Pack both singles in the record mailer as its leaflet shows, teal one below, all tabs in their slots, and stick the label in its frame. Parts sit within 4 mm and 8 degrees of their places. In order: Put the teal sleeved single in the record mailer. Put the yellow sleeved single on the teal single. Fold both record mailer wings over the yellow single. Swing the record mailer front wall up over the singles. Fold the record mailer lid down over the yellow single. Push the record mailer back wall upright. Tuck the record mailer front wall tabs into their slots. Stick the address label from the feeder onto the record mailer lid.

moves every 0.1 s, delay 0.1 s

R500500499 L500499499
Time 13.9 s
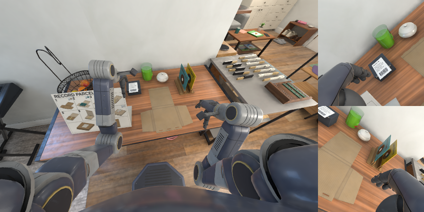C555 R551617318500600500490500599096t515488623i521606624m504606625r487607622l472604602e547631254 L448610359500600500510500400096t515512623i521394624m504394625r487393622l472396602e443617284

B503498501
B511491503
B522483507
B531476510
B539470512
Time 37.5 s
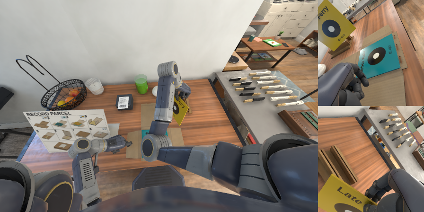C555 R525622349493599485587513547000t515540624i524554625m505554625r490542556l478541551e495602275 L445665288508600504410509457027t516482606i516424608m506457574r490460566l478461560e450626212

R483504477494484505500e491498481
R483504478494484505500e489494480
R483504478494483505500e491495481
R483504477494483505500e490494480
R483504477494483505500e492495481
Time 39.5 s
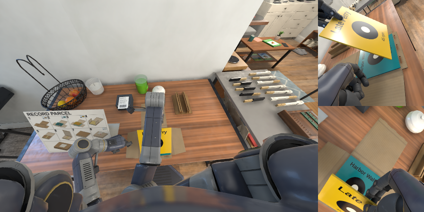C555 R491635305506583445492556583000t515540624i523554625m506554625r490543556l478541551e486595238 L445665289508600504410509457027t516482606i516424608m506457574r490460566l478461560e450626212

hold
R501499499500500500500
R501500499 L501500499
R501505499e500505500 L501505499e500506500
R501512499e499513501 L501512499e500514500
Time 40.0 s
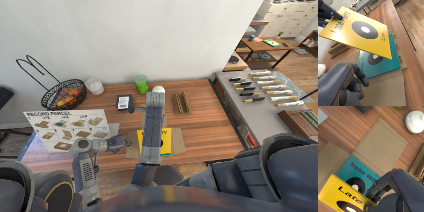C555 R491635305506583444492556583000t515540624i523554625m506554625r490543556l478541551e486595238 L445665289508600504410509457027t516482606i516424608m506457574r490460566l478461560e450626212

R501517499e499518501 L500517499e500519500
R501517500e500518501 L500517499e500518500
R501511500e500512501 L501512500e500513500
R501504499
L501499499
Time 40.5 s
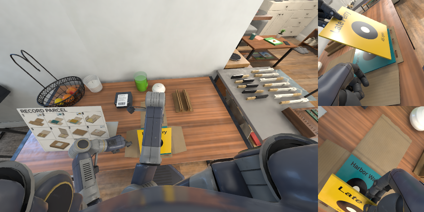C555 R491635305506583444492556583000t515540624i523554625m506554625r490543556l478541551e486594238 L445665289508600504410509457027t516482606i516424608m506457574r490460566l478461560e450626212

hold
hold
Rt501519493i499490497
R501502501498500500500
R500507506493499500500
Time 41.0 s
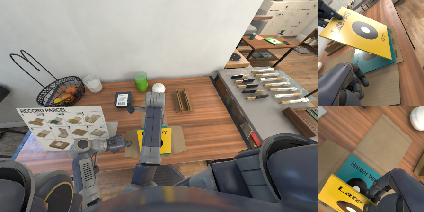C555 R491635305506583444492556582000t515540624i524553625m506554625r490543556l478541551e486595238 L445665289508600504410509457027t516482606i516424608m506457574r490460566l478461560e450626212

R500512510490499499500
R499514512489499499500
R499515513488499499500
R499518514487500499500
R500518512488500499500
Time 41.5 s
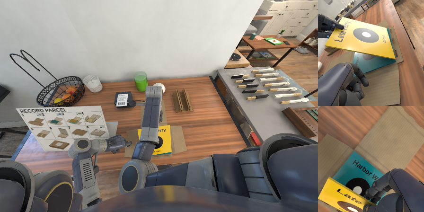C555 R490642311509569428492572569000t514540625i524553625m506554625r490543556l478541551e484593252 L445665289508600504410509457027t516482606i516424608m506457574r490460566l478461560e450626212

R501510506494500500500
hold
hold
Rt502520492i497491496m500492496
hold
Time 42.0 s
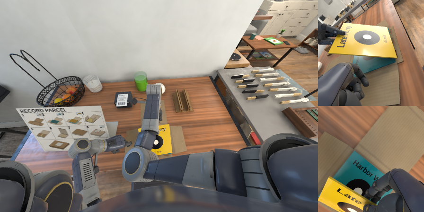C555 R490646313509563423492578563000t514540625i524553625m506554625r490543556l478541551e484593261 L445665289508600504410509457027t516482606i516424608m506457574r490460566l478461560e450626212

R501500500t501512496i498494498m500495498 L501500500
R501501501501500500500t500502500i501499500m499499500
R501501502502500500500t500499500i501501500m499501500
R501501502503500501500t500498500i501502500m499503500
R501501502t500497499i500504499m500504499
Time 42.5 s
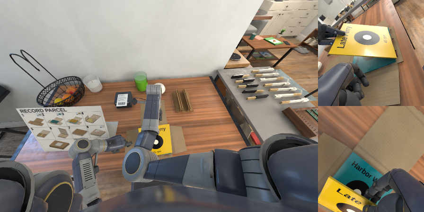C555 R490646314509565424492576564001t515538625i524554626m506555625r490543556l478541551e485593260 L445665289508600504410509457027t516482606i516424608m506457574r490460566l478461560e450626212

R500502501502500500500t500494500i500507500m500506500r500499501l500499501
R500504503504500500500t500487500i499514500m500513501r500499502
R500508507509501501500i499511500m500510501r500498506l500499504
R500515509512501502500r500499504l501499504
R501522509513500501500i500502500l501499506e505511486
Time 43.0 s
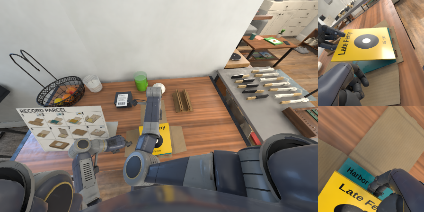C555 R490650317508572431492569572027t514526625i524568625m506568626r490541560l478540553e485595258 L445665288508600504410509457027t516482606i516424608m506457574r490460566l478461560e450626212

R500526509513500501500r500498503
R500526508511501501500r500498503l500499504
R500524506509501501500r500499503l500500502
R500520504506501501500r500500502
R501515503504500501500
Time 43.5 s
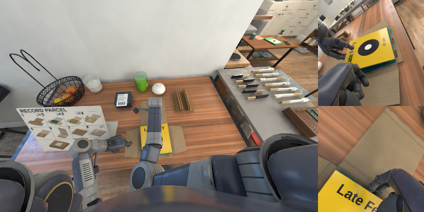C555 R489664322506584447491554584030t514524625i524569626m506569626r490539564l478539559e489602251 L445665289508600504410509457027t516482606i516424608m506457574r490460566l478461560e450626212

R501512501503500501500r500501501
R500509500504500500500r500501501
R501504501506500500500r500501501
R501501502508500501500
R501501503509500501500m500501500
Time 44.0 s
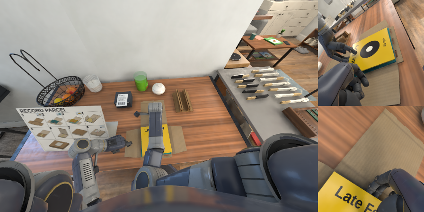C555 R489669324505589455491546588028t514524625i523567625m506568626r490540566l478539559e492605248 L445665289508600504410509457027t516482606i516424608m506457574r490460566l478461560e450626212

R501501502508500501500e504503488
R500500501
hold
hold
R509486504504499500500
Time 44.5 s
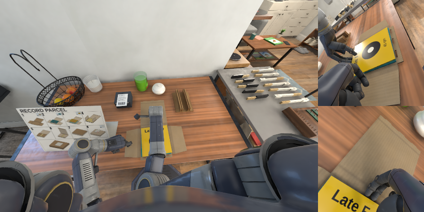C555 R489670325504593462490538592030t514524625i524569625m506569625r490540566l478539559e494607244 L445665289508600504410509457027t516482606i516424608m506457574r490460566l478461560e450626212

R518475510507497501500
R527476512508494501500
R531482512507493501500
R520490507504496501500
R507497502
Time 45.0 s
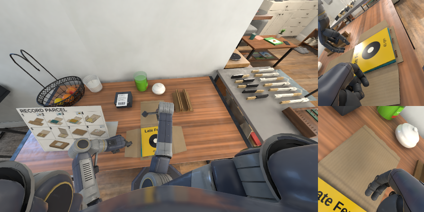C555 R500660332505596474482526595030t514524625i524569625m506569625r490540566l478539559e496609244 L445665289508600504410509457027t516482606i516424608m506457574r490460566l478461560e450626212

hold
R500500499
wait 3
R501500500
hold
R501500499
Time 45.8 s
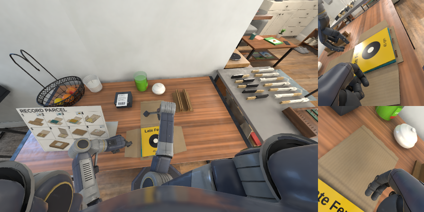C555 R501660332505597474482526595030t514524625i524569625m506569625r490540566l478539559e497610245 L445665289508600504410509457027t516482606i516424608m506457574r490460566l478461560e450626212

hold
hold
Re506505500
Re518516500
Re528523501
Re532524503
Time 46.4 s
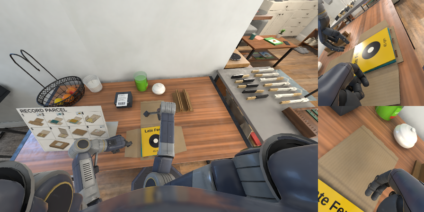C555 R501660332505597474482526595030t514524625i524569625m506569625r490540566l478539559e501613245 L445665289508600504410509457027t516482606i516424608m506457574r490460566l478461560e450626212

Re532521505
R500500500e531518507
Re530515508
Re528513508
Re525511508
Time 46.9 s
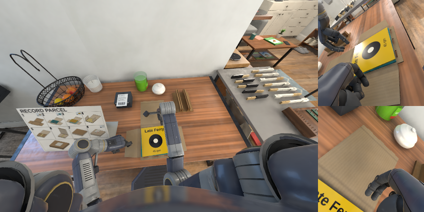C555 R501660332505597474482526595030t514524625i524569625m506569625r490540566l478539559e518624248 L445665289508600504410509457027t516482606i516424608m506457574r490460566l478461560e450626212

R501499499e523509508
Re521507507
Re515504505
R500500499
R500500499
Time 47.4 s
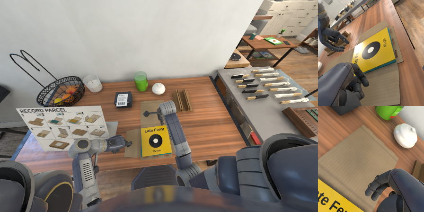C555 R501660332505597474482526595030t514524625i524569625m506569625r490540566l478539559e530629252 L445665289508600504410509457027t516482606i516424608m506457574r490460566l478461560e450626212

hold
hold
Ri500502501
Rt501492501i499511502m500491494
Rt500479501i496524501m499478477
Rt500469499i496529499m500477462
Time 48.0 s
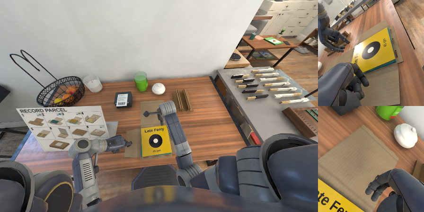C555 R501660332505596474482526595034t515520625i523576627m506563622r490540566l478539559e530629252 L445665289508600504410509457027t516482606i516424608m506457574r490460566l478461560e450626212

Rt500472497i493525496m500488461
hold
Rm501499489
Rm500498494
hold
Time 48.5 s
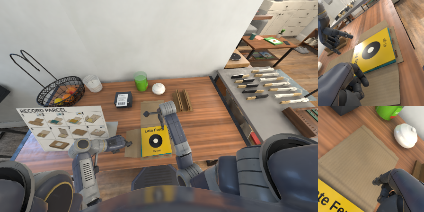C555 R501660332505597474482526595070t515489623i516603625m506544577r490540566l478539559e530629252 L445665289508600504410509457027t516482606i516424608m506457574r490460566l478461560e450626212

hold
hold
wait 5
R507499507494496502500t500513502i499493501 L505511497
R513499515488491505500t500516500i499488501 L509522496500500501500
R515498518487490506500t500515497i500489500 L506522497
